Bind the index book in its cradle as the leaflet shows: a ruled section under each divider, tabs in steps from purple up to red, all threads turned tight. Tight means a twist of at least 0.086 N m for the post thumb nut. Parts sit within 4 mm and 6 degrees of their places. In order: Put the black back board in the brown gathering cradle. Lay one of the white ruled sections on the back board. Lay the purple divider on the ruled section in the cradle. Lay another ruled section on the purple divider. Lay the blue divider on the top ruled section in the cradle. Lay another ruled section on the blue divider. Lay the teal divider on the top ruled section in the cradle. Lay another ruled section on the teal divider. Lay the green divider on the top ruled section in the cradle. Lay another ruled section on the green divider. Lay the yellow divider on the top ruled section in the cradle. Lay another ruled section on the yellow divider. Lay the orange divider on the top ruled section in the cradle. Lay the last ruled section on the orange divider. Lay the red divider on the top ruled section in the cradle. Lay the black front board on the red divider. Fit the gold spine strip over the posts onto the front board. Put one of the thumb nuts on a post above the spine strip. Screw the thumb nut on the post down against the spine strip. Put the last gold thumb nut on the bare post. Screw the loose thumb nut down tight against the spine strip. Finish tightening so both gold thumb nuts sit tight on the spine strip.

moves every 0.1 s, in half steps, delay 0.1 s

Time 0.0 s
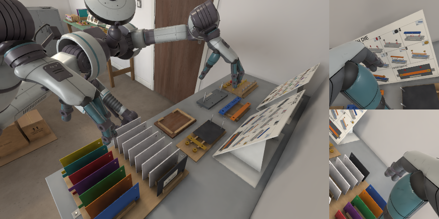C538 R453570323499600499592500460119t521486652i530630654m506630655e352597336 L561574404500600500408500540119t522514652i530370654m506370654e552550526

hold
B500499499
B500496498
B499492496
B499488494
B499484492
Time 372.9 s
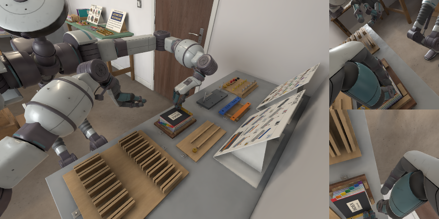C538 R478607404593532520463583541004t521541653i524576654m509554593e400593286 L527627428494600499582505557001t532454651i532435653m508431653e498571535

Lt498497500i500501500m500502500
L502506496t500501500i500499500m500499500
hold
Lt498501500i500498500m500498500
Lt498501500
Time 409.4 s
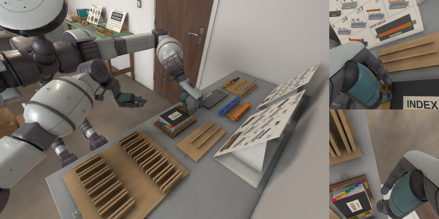C538 R478608404593532520462583541004t521541653i524576654m509554593e399592286 L539626416500600502413499549008t522458653i534430654m508429654e492571543

L503500500497576502500
L503500500497574502500
L503500500498572501500
L502500499498570501500
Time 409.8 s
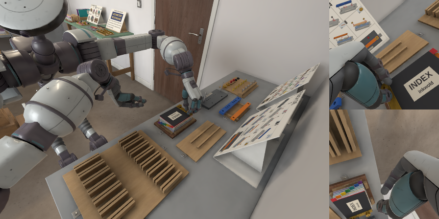C538 R478608404593532520462583541004t521541653i524576654m509554593e399592286 L539626416500600501452499588008t522458653i534430655m508429654e489572546

Re501500502 L502500499498570501500e515488482
L502500499500572503500
L502500499500574503500
L502500499500578503500
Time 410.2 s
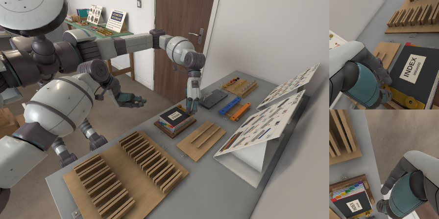C538 R478608404593532520462583541004t521541653i524576654m509554593e399592286 L539625416501600500504500600008t522458653i534430655m508429654e493570541

L500500497501584502500e547482438
L500500497501594502500
L500500497502604503500t499488496i499505498m500504498e561478406
L500500497504610502500
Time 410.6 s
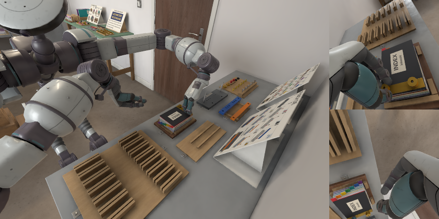C538 R478607404593532520463583541004t521541653i524576654m509554593e399591286 L539625417501600499557500582008t522458653i534429655m508429654e500568531

L499500496503610500500e554478393
L499500496503610500500e547472396
L499498496506610501500e537474400
L499498496506580501500
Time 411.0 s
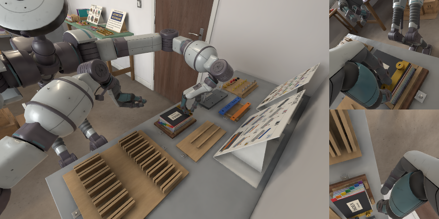C538 R478608404593532520462583541004t521541653i524576654m509554593e399592286 L539626417501600498599500515008t522458653i534430654m508429654e511563511

hold
L496498498503508500500
hold
Lt500490497m500504499
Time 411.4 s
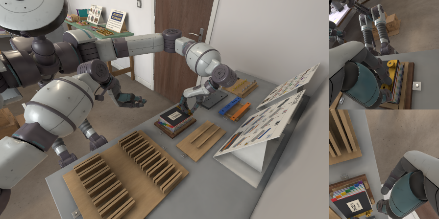C538 R478608404593532520462583541004t521541653i524576654m509554593e399592286 L539626416500600499598500479008t522458653i534430654m508429654e514562502

Lt500495499i499502500m500502500
L499498498502502499500t499500500i500499500m500499500
Lt500501500
L499500498500498500500
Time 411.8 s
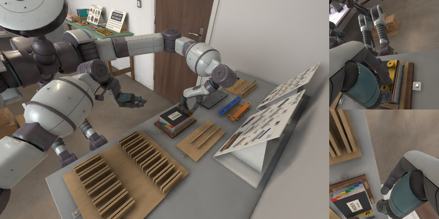C538 R478608404593532520462583541004t521541653i524576654m509554593e399592286 L539625416500600500598500478010t522459653i534428655m509428654e514562502

L499500498500464500500t500501500i500499500m500499500e494502526
L497500500500420500500t500501500i500498500m500498500e481506560
L498498501498396501500t500505500i500494500m500494500
Re501500502 L500498503497390500500t500505499i499492499m500494500e459514598
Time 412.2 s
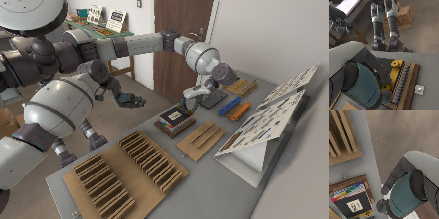C538 R478608404593532520462583541004t521541653i524576654m509554593e399592286 L539626416500600501599499516014t522461653i534426655m509427654e510563512

L500500503497388500500t500505499i499495500
L500498500497388500500t500501500
Re501500502 L501498502496396501500t500499500e442518595
L498498501494408499500
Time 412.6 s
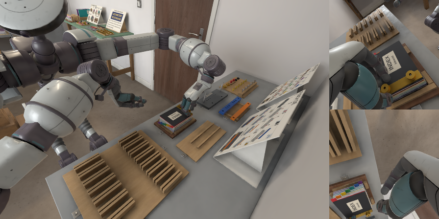C538 R478608404593532520462583541004t521541653i524576654m509554593e399592286 L539626416500600503555498584025t522466653i533420655m509421654e500566532

L498500501496414498500t500498500
L498500501496420498500
L500498500496426498500
L500498500496428498500
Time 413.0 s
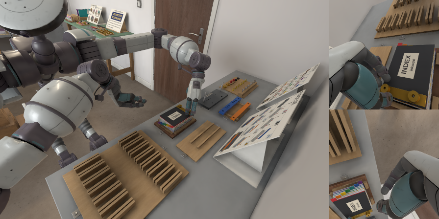C538 R478608404593532520462583541004t521541653i524576654m509554593e399592286 L539625416500600501495499600022t522464653i533420655m509421654e491570544

L500500500497430500500m501499500
L499500498499430498500
L500500500499430498500
L500500500499428498500
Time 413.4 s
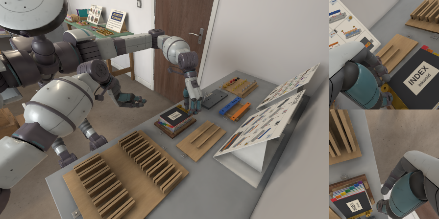C538 R478608404593532520462583541004t521541653i524576654m509554593e399592286 L539625416499600500451499587023t522463653i533420655m509421654e489572546

L500500500500426497500
L499500498500424497500
Re501500502 L499500498502416499500e540476450
L502500499502410499500
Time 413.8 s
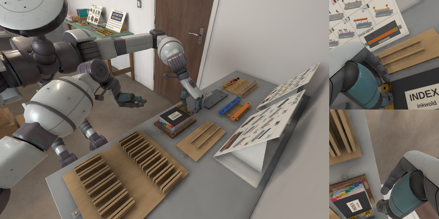C538 R478608404593532520462583541004t521541653i524576654m509554593e399592286 L539625416499600499413500549023t522463653i533420655m510420654e492571543

L500498497503406498500
L500500497504400499500e563466399
L500500497504394499500e561456388
L500500497504394499500e554460386
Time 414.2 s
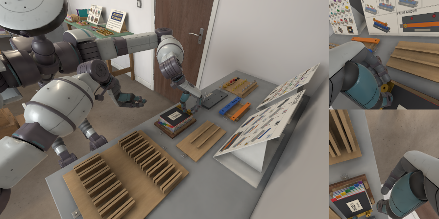C538 R478607404593532520463583541004t521541653i524576654m509554593e399592286 L539626416499600498404498471023t522463653i533420655m510420654e506562521

L499498498504410499500t500498500i500503500m500502500
L499498498504448499500t500496500i500505500m500505500
hold
Lt499496500i500505500m500505500
